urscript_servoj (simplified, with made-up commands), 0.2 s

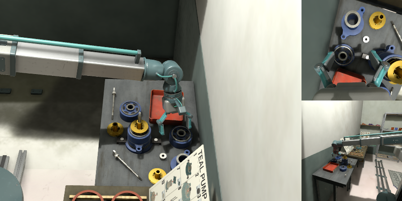R joints -5 79 185 185 -25 -75 -97, 889 -12 48, 12 -40 -91, -95 -32 1, 93. Torso joints 706. Base. Camera 745 -977 1252, 3 68 -73, 100 0 4
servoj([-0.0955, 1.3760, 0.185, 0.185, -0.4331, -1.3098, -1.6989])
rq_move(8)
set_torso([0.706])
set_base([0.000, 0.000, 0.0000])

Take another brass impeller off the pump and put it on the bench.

servoj([-0.0547, 1.4074, 0.149, 0.149, -0.3849, -1.2336, -1.8538])
rq_move(114)
